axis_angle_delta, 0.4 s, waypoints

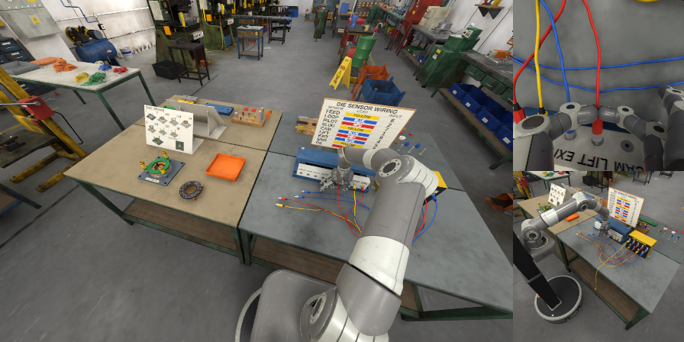R 748 -119 49, 4 -18 -98, 2 98 -18, 0, tips 0 -13 158, 30 97 175, 0 10 160, -30 97 175. Base. Camera 15 179 889, 64 19 -74, 29 -96 0

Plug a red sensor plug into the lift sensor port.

position: 1.2 0.2 0.5; rotation: -0.16 -0.89 0.43 0.4; thumb: 0.0 0.5 -0.3; index: 0.0 0.1 0.0; middle: 0.0 -1.0 -0.6; ring: 0.0 0.1 -0.1
base: 0.0 0.0 0.0
